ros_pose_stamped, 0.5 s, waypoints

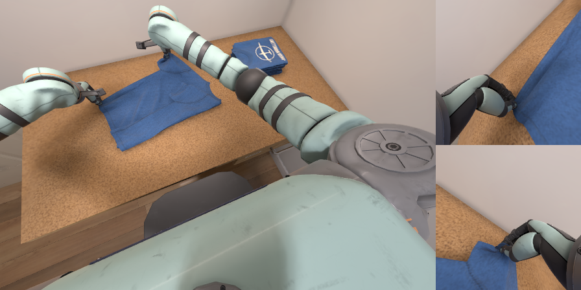R 702 -66 870, 11 6 -99, 97 -21 9, 0, tips 15 37 103, 18 47 106, 5 44 104. L 596 229 832, 1 0 -100, -99 -14 -1, 0, tips 15 -37 103, 18 -47 105, 6 -39 102. Base. Camera 136 -24 1305, 30 -19 -94, -38 -92 6
right_pose: {position: {x: 0.7021, y: -0.0656, z: 0.8696}, orientation: {x: 0.775, y: 0.629, z: 0.060, w: 0.011}}
right_gripper: {position: 0.0000}
right_thumb: {thumb_x: 0.0149, thumb_y: 0.0369, thumb_z: 0.1027}
right_index: {index_x: 0.0184, index_y: 0.0469, index_z: 0.1056}
right_middle: {middle_x: 0.0046, middle_y: 0.0439, middle_z: 0.1040}
left_pose: {position: {x: 0.5958, y: 0.2288, z: 0.8318}, orientation: {x: -0.755, y: 0.655, z: -0.002, w: 0.004}}
left_gripper: {position: 0.0000}
left_thumb: {thumb_x: 0.0147, thumb_y: -0.0365, thumb_z: 0.1026}
left_index: {index_x: 0.0182, index_y: -0.0474, index_z: 0.1052}
left_middle: {middle_x: 0.0058, middle_y: -0.0392, middle_z: 0.1023}
base: {forward: 0.0000, left: 0.0000, turn_left: 0.000}

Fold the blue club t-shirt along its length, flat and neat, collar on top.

right_pose: {position: {x: 0.6681, y: -0.0706, z: 0.8984}, orientation: {x: 0.709, y: 0.703, z: 0.044, w: 0.006}}
right_thumb: {thumb_x: 0.0186, thumb_y: 0.0682, thumb_z: 0.0823}
right_index: {index_x: 0.0156, index_y: 0.0213, index_z: 0.0912}
right_middle: {middle_x: 0.0039, middle_y: 0.0337, middle_z: 0.0979}
left_pose: {position: {x: 0.5857, y: 0.2276, z: 0.8394}, orientation: {x: -0.755, y: 0.655, z: 0.002, w: 0.002}}
left_thumb: {thumb_x: 0.0182, thumb_y: -0.0671, thumb_z: 0.0827}
left_index: {index_x: 0.0161, index_y: -0.0221, index_z: 0.0910}
left_middle: {middle_x: 0.0043, middle_y: -0.0335, middle_z: 0.0987}
base: {forward: 0.0000, left: 0.0002, turn_left: 0.000}
